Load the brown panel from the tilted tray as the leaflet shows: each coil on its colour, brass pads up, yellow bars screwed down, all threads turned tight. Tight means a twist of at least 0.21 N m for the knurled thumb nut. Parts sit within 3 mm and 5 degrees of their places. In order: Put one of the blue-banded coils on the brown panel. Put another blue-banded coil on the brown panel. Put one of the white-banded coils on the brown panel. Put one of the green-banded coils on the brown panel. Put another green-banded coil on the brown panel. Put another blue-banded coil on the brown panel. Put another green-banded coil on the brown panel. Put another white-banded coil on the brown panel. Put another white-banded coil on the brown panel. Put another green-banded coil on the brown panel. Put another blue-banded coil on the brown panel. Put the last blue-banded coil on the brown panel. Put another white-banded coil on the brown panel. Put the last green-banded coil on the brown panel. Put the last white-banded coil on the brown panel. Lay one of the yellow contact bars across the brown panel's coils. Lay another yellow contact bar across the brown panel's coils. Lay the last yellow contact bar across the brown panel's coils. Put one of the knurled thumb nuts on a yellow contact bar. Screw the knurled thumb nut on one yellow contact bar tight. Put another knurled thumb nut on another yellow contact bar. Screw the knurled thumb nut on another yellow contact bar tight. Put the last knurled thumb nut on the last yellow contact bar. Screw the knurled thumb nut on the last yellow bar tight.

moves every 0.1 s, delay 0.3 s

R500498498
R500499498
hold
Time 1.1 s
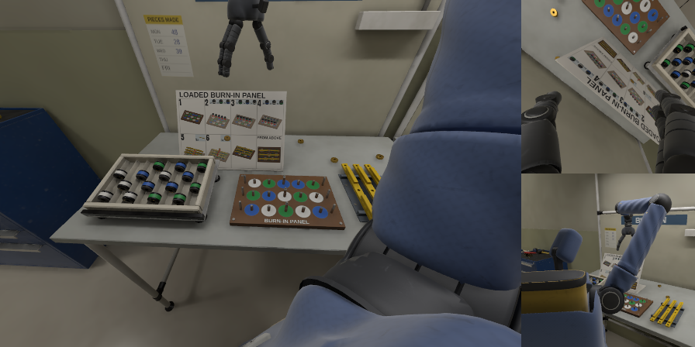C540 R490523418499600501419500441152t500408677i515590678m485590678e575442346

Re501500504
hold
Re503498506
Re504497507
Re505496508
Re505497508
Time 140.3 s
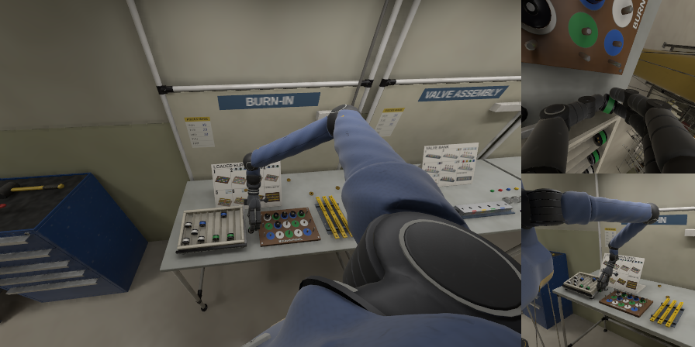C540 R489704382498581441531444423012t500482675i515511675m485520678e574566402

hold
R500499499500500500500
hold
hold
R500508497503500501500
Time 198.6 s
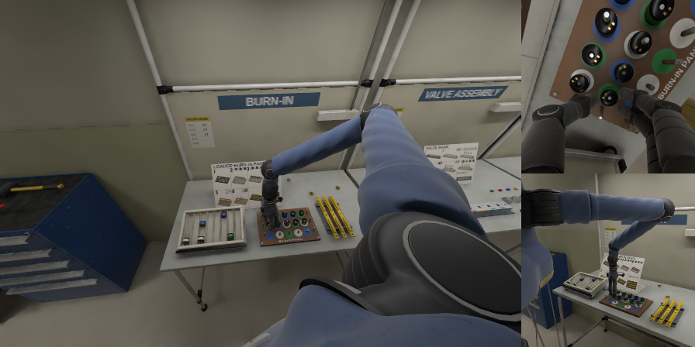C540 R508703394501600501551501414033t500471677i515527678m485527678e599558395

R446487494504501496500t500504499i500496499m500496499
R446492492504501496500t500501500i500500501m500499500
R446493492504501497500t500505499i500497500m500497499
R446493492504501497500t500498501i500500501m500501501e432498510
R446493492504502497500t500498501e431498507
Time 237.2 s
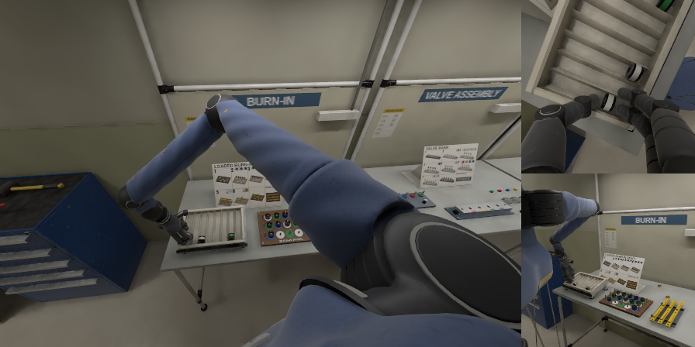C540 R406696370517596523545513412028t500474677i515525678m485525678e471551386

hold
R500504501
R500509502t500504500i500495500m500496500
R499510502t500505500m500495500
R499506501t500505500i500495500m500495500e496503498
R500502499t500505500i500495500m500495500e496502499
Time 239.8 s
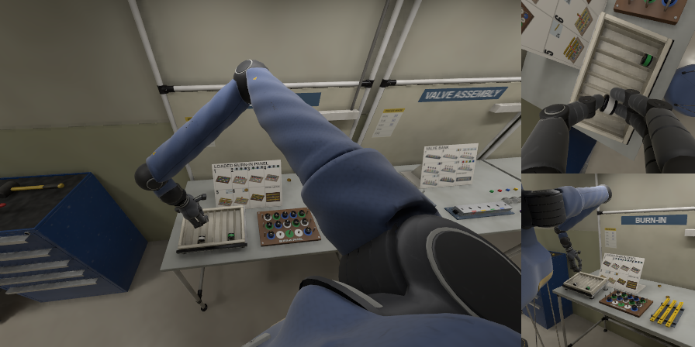C540 R433671381512594533541526412012t500482675i515512675m485521678e501528397

R547496523504502502500e550498509
R547496523504502501500e550497507
R546496524504501502500e554499505
R546497524504501502500e558502504
R545502523505501502500e557508503
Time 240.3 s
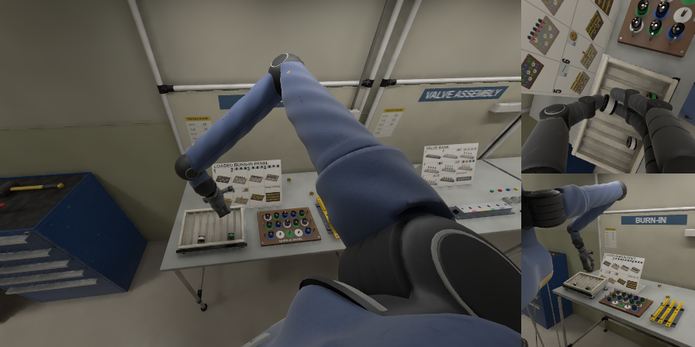C540 R458670394509592539538533414012t500482675i515512675m485521678e528526403

R542510521505501502500e550512501
R533526516504501502500e535522502
R520539510504501502500t500505499m500490497e517532504
R509548503505501502500e501537505
R503551499505501502500e492542505
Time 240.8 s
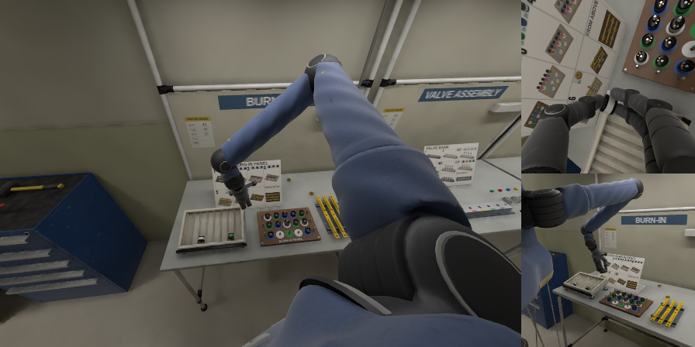C540 R481673408506589546534541416012t500482675i515512675m485521678e553530404

R500546497504501502500e501549504
R500539497503501502500e516554502
R501528498503500502500e519544500
R501517498e514529497
R499508497501500501500e513519499
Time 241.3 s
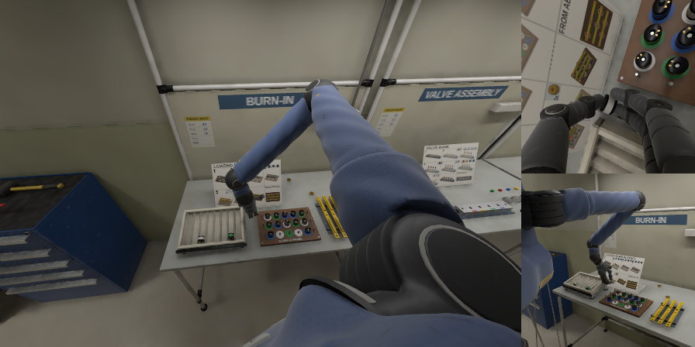C540 R485698410505585552531548418012t500482676i515512675m485520678e553553406

R498504497e512514499
Re509509499
hold
hold
R499506500501500500500e506513498
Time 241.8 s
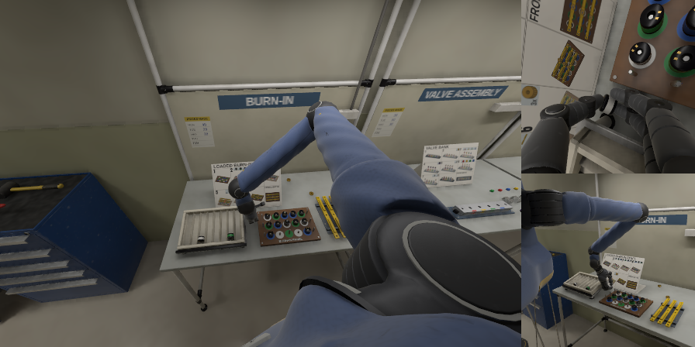C540 R485706410503584553530550419012t500482676i515512675m485520678e557563406

R498514500502500500500e507526496
R499514500e509526495
R500508499t500505498i500499500m500492497e509517496
R500503498500500500500t500502499m500497499e506509497
Rt500499500i500501500m500501500e504504498
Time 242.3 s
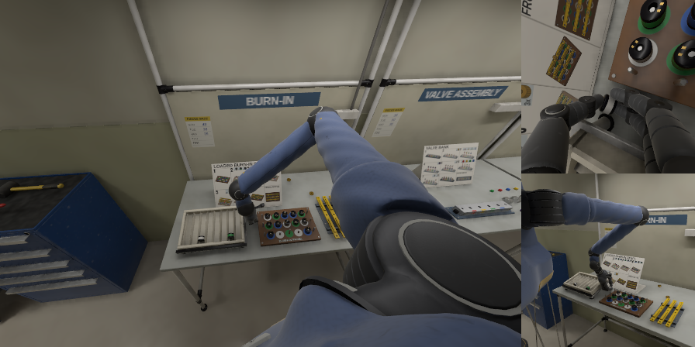C540 R484710410504584555530551420012t500482676i515512675m485520678e559570405

Rt500498500i500503500m500503500
Rt500498500i500504500
hold
R500498498t500497500i500504500m500503500
R499496490t500496500i500506501m500501500
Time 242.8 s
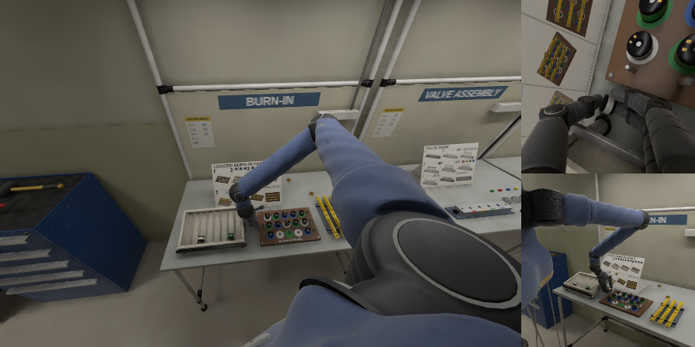C540 R484712410504584555530551420016t500480676i515513675m485522678e560573405

R497494483499500500500t500495500i500508502m500503500
R496495486492500500500t500495500i500508502m500503500
R496496494485500501500t500495500i500508501m500504500
R497498502481500502500t500495500i500507501m500504500
R498500506480500502500t500496500i500506500m500504500
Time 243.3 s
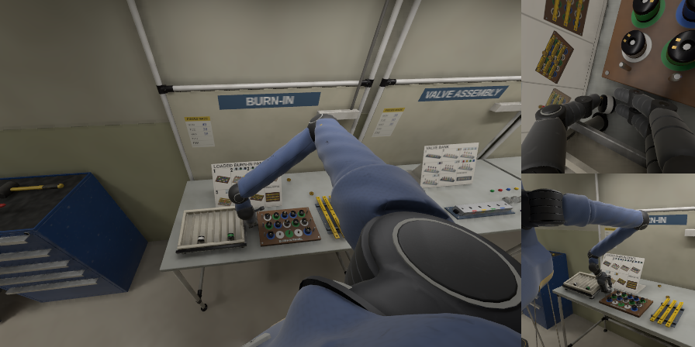C540 R484711406503585553531550419026t500475676i515521677m485525678e560572404

R497500508479500502500t500495500i500505500m500505500
R497501507479500502500i500504500
R497502506480500502500m500502500
R498503504481500502500
R499502502488500502500
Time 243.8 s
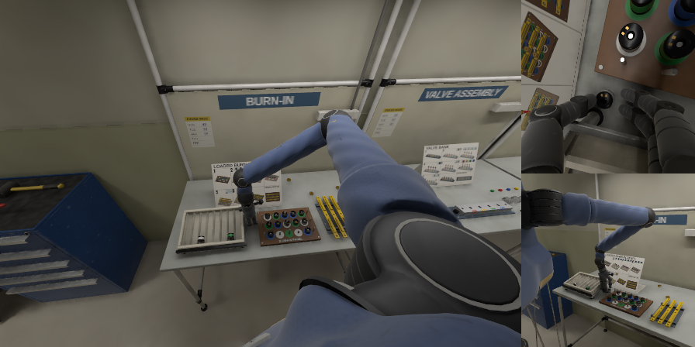C540 R482712408502598521530520406041t500467676i515531677m485531678e571568403

hold
hold
hold
R499500501
R498501504t500503500i500497500m500496500
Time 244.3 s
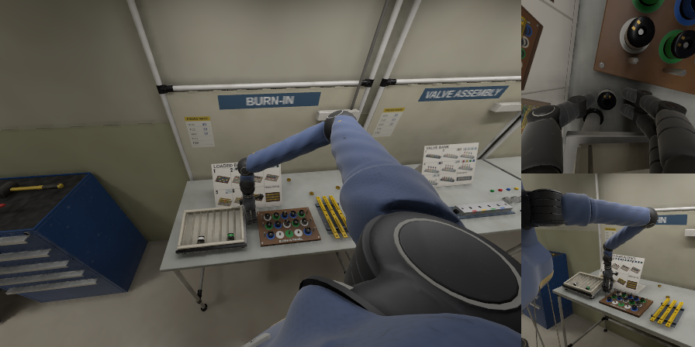C540 R482714409500600500529500404044t500466676i515532678m485532678e573569402

R499501503t500511500i500489500m500488500
Rt500511500
Rt500503500i500498500m500499500
Rt500502499i500499499m500498499
Rt500506498i500497499m500495498
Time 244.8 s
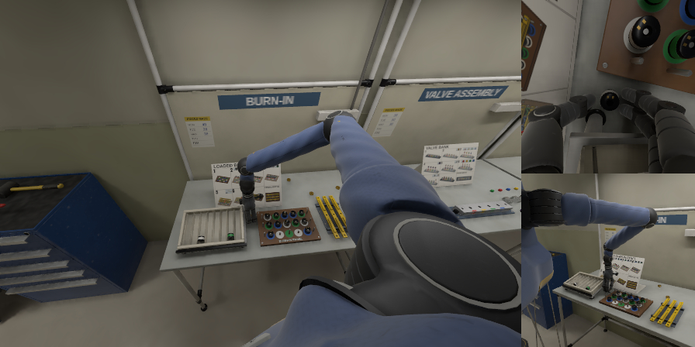C540 R481715410500600500530500404032t500472676i515527678m485526678e573570402

Rt500508498i500494499m500493498
Rt500505499i500496500m500495499
Rt500505499i500496499m500495499
Ri500496499
Rt500506498i500495499m500494499
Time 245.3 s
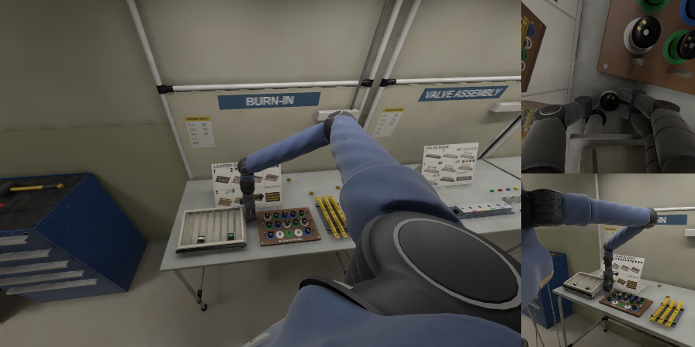C540 R481715410500600500530500404025t500476676i515523677m485523677e573570402

R500497499
R500488499e499492501
R501477498500499500500e505488500
R504466495500497500500e514485498
R512461489500495500500e521483496
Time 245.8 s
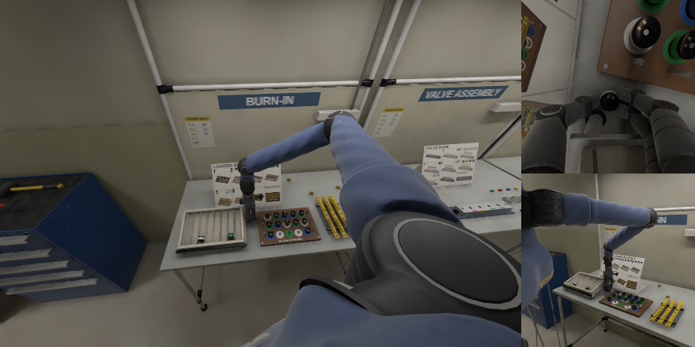C540 R481714410500600500529500404024t500476676i515523678m485523678e573568403

R523464482500494500500t500508498i500494498m500493498e530482493
R534475475499494499500m500492498e536487490
R540488471499494499500t500509497i500493498e540495487
R543499469500494500500e540501484
R544506468500494500500
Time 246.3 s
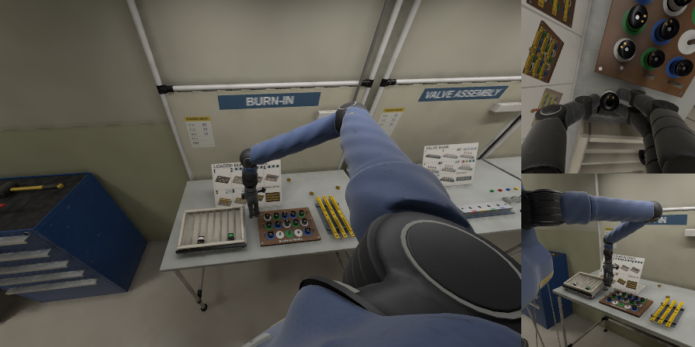C540 R489697405500600500537500407024t500476676i515523678m485522678e587559400

R543507468499494500500
R542507468499495499500
R540506470500495499500
R531504477500496500500e530502482
R521502484499497500500e522500487
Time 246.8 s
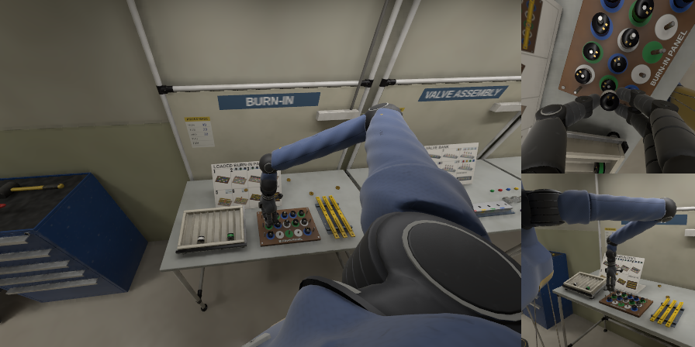C540 R512699390500600500547500412024t500476676i515522678m485522678e609561390

R510502491e511499494
R503503496
R499503499
hold
R500500499
